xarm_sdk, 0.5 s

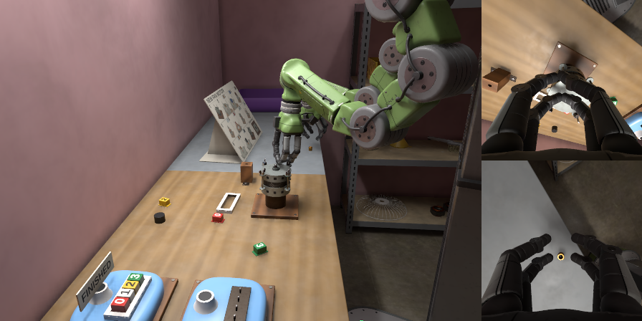R 478 -452 68, -5 -34 -94, -99 13 0, 30, tips 18 -23 146, 18 23 146, -18 23 146, -18 -23 146. L 391 60 148, 8 8 -99, -75 66 -1, 0, tips 23 0 144, 18 -13 147, -18 -4 145, -18 6 145. Base. Camera -29 1008 563, 48 -79 -37, -86 -51 -4
right.set_servo_cartesian([477.7, -451.7, 67.7, 179.7, -20.1, -97.6])
right.set_gripper_position(204)
right.move_thumb(18.1, -23.5, 146.4)
right.move_index(18.4, 22.8, 146.2)
right.move_middle(-18.4, 22.6, 146.1)
right.move_ring(-18.4, -23.0, 146.4)
left.set_servo_cartesian([390.9, 60.0, 148.2, -179.7, 6.3, -131.6])
left.set_gripper_position(0)
left.move_thumb(22.7, -0.1, 143.7)
left.move_index(18.4, -12.6, 147.2)
left.move_middle(-18.4, -4.3, 145.4)
left.move_ring(-18.4, 5.7, 145.4)
base.move(0.0, 0.0, 0.0)

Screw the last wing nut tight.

right.set_servo_cartesian([476.8, -452.0, 68.0, 179.8, -20.2, -97.6])
right.move_index(18.4, 22.9, 146.2)
right.move_middle(-18.4, 23.3, 145.9)
right.move_ring(-18.4, -22.7, 146.2)
left.set_servo_cartesian([386.8, 58.4, 148.3, -180.2, 6.0, -132.4])
left.set_gripper_position(87)
left.move_thumb(21.1, 12.9, 144.7)
left.move_index(18.4, -21.1, 146.2)
left.move_middle(-18.4, -15.0, 145.6)
left.move_ring(-18.4, 15.4, 145.6)
base.move(0.0, -0.1, 0.0)
